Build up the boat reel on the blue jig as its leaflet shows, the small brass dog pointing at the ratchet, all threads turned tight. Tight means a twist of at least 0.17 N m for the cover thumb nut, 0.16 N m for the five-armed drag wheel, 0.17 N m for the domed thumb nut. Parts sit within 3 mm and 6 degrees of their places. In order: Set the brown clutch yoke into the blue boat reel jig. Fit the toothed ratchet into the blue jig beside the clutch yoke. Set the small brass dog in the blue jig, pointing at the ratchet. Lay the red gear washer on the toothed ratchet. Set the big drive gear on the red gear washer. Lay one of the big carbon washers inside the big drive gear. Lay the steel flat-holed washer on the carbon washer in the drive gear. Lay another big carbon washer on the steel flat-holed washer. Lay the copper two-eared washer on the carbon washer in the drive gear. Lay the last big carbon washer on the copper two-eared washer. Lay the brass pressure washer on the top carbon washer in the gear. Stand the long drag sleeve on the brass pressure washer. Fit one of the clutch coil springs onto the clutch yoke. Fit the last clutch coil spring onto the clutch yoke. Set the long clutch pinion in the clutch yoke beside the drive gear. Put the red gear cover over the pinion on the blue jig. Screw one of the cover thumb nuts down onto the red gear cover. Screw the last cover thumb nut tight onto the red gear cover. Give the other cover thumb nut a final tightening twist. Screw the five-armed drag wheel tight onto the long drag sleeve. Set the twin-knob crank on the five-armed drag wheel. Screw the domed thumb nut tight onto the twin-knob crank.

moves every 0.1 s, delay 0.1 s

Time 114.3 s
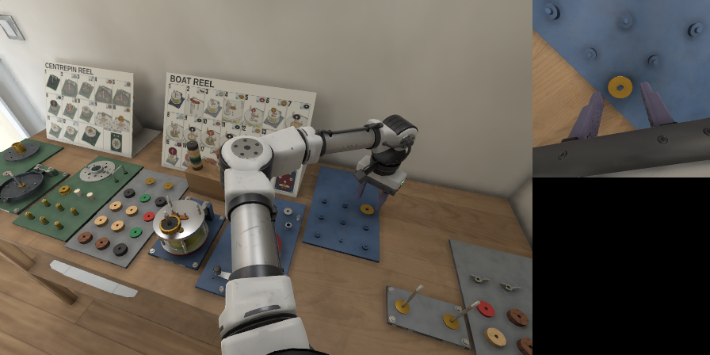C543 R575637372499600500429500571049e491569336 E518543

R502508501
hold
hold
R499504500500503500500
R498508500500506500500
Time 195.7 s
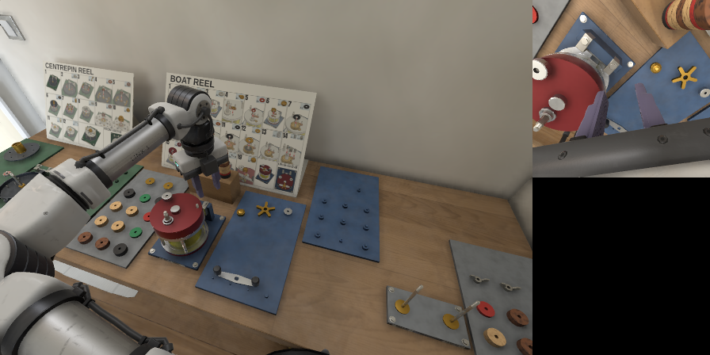C543 R466614364500600500576500566037e423565283 E518543

R539510505500470500500
R539511506500470500500e513500523
R539512506500469500500e514498523
R539513505500469500500e515499523
R538514505500469500500e515501522
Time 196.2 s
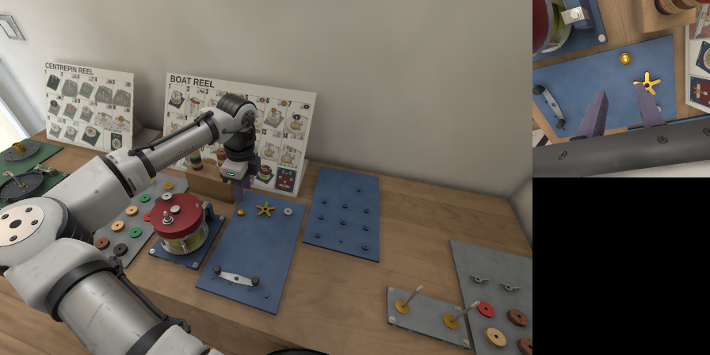C543 R488620366500600500528500596037e429565295 E518543

R538515506500469499500e517503523
R538517505500470499500
R537519505500470500500
R535522505500473500500
R532526505501479500500
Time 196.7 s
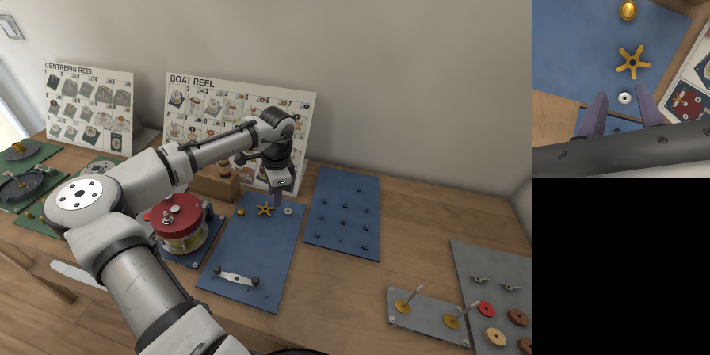C543 R508629369500600500472500596037e439567308 E518543

R524527503500487500500
R513521502500494500500e508508508
R505513501
R501505500
hold
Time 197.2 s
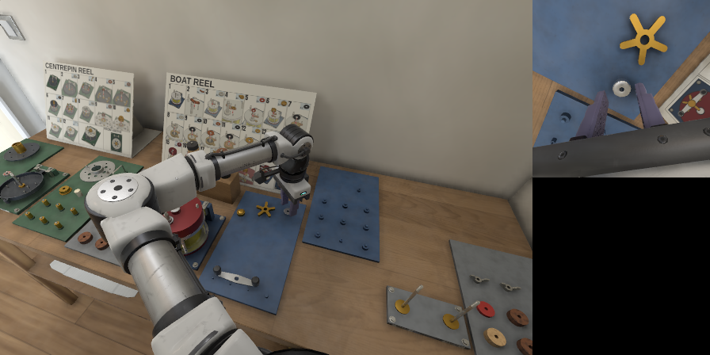C543 R517640370500600500457500590037e446572315 E518543

hold
R499505500
R499510501
R499511501500499500500
R499510500
R499506500
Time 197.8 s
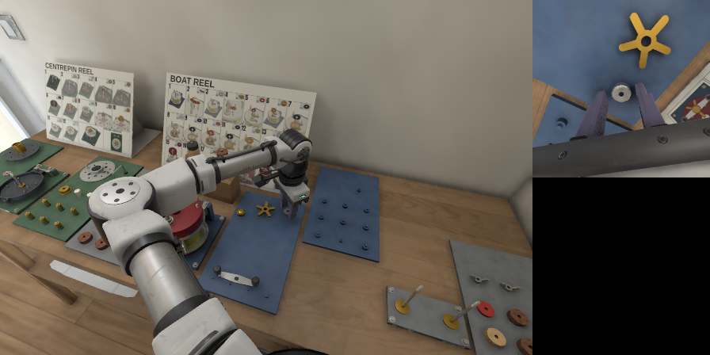C543 R517644370500600500456500590037e446575315 E518543

R500502500
hold
hold
R500500500500500500463
hold
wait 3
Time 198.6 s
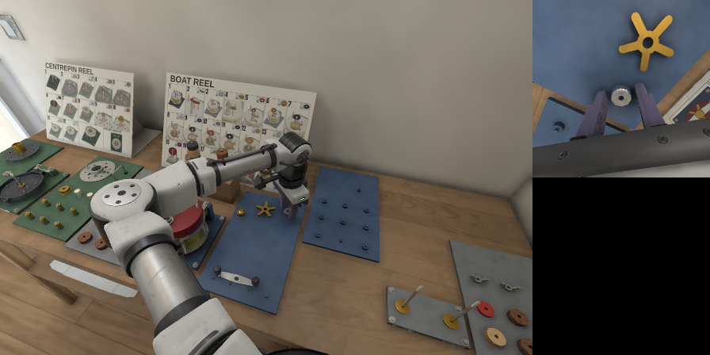C543 R517645370500600500456500590033e446576315 E518543

hold
R500499500
R500494500
R499488500500499500500
R498481499500495500500e497487497
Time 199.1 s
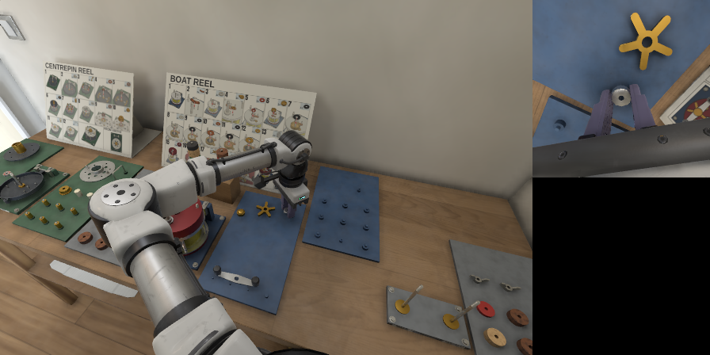C543 R517644370500600500456500590023e446575315 E518543

R497474499500489499500
R494471498500480499500
R490472497500472500500
R488475496499468500500e493483491
R487478496499466500500
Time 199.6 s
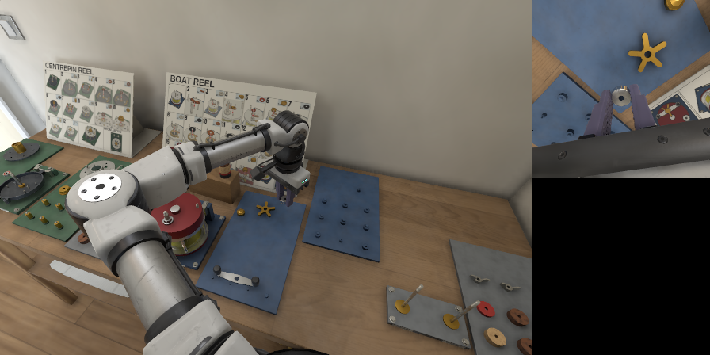C543 R513630369500600501428500569023e443568312 E518543

R485481495500465500500
R483483495500465500500
R482484495499465500500e491486487
R482486494499465500500
R481487494500465500500
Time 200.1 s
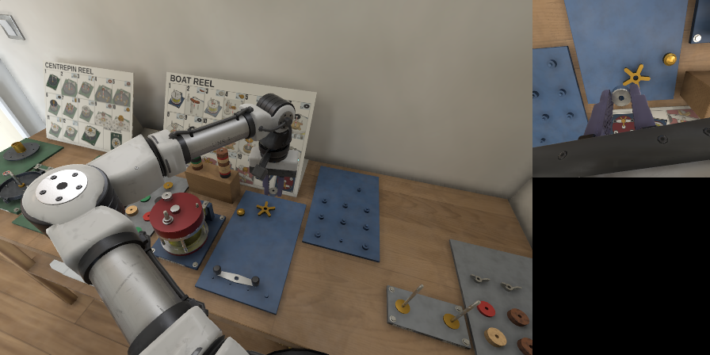C543 R504620367500600500401500511023e438561306 E518543

R480488494500465500500
R479489494500465500500e491487484
R479491494500465500500e491487483
R478492493500465500500e492488483
R478493493499465500500e491491482
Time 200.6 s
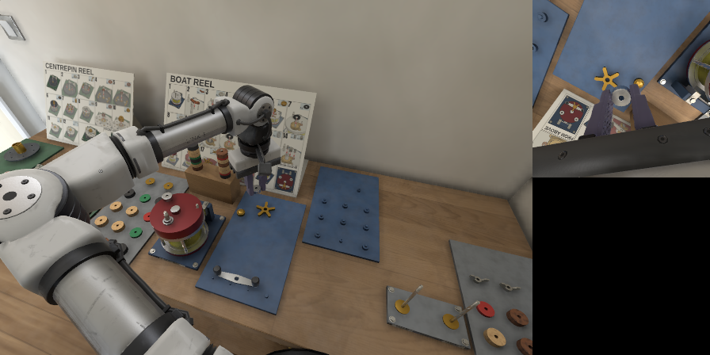C543 R493614363500600501415501447023e433555297 E518543

R478493493499465500500e492490482
R478494494500465500500e493489482
R477495493500465500500e493489481
R476496493500465500500e494491482
R477497493500465500500e495491482
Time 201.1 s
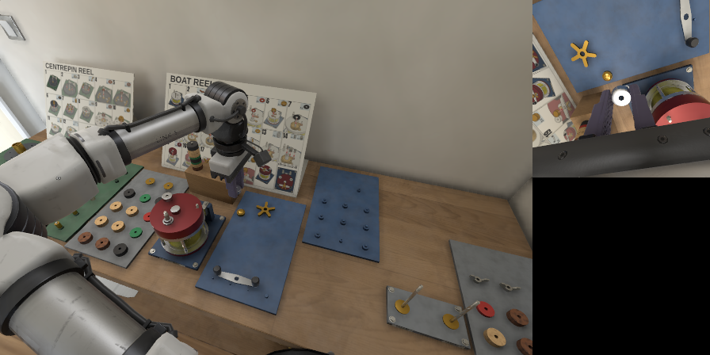C543 R481611360500600500465500406023e428549287 E518543

R477497494500465500500e495491482
R475498493500466500500e492501483
R473499492500467500500e490509483
R472502491500472500500e491507481
R472503491500478500500
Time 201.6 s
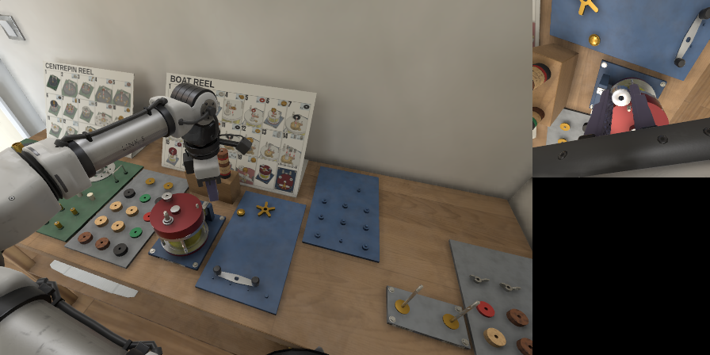C543 R467610356500600501528500404023e424548277 E518543

R478505493500487500500
R485506496500494501500
R493504498
R498501500
hold
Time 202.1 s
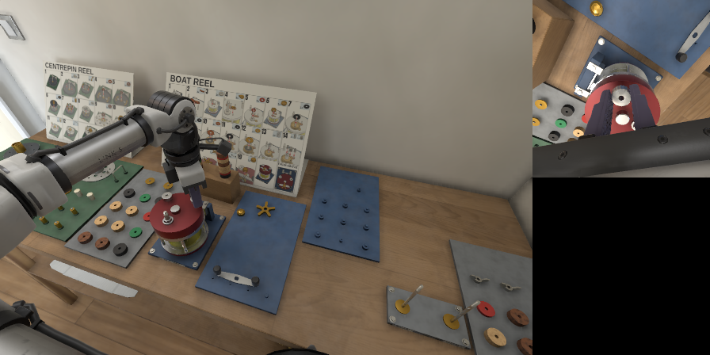C543 R458612353499600501544501410023e422549270 E518543

hold
R500503500
R500505499500500499500
R500506499
R500506500
R500506500
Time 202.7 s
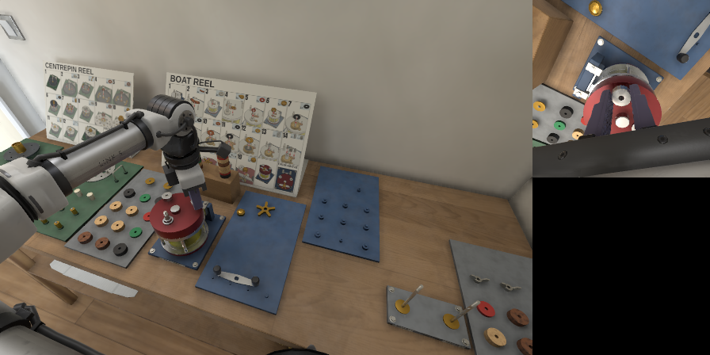C543 R458614353500600501544500410023e421550270 E518543

R500506500
hold
hold
hold
R500501500500524500500e499504501
R500501500500548500500
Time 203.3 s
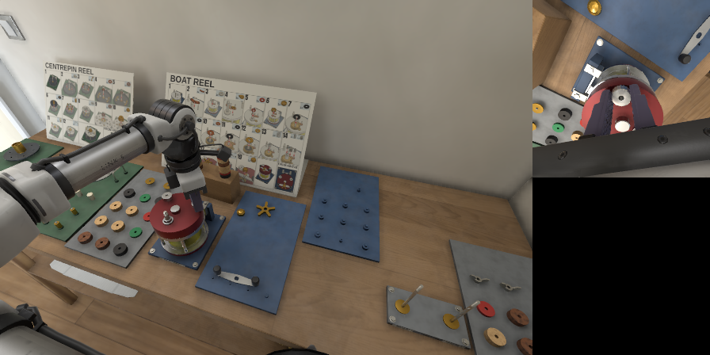C543 R458616353500600500544500410023e421551271 E518543

R500501500500557500500e498512503
R500501500500557500500
R500501500500558500500e498510501
R500501499500558500500
R499501499500557500500
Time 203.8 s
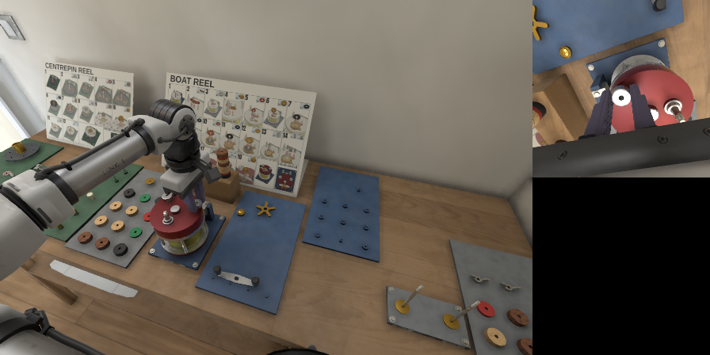C543 R459616353500600500449500414023e420557271 E518543

R499501499500557500500e498510500
R499501499500558500500
R499501499500558500500e499509501
R499501499500558500500
R499501499500557500500e499507500
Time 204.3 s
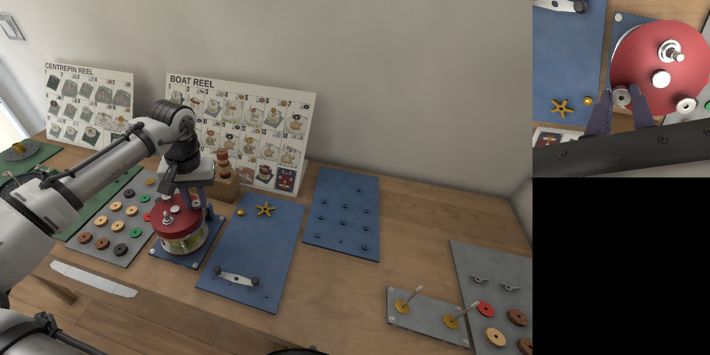C543 R458616353500600500400500504023e419563272 E518543

R499501499500557500500
R499501499500558500500e499508500
R499500500500558500500
R499500500500557500500e499505499
R499500500500557500500
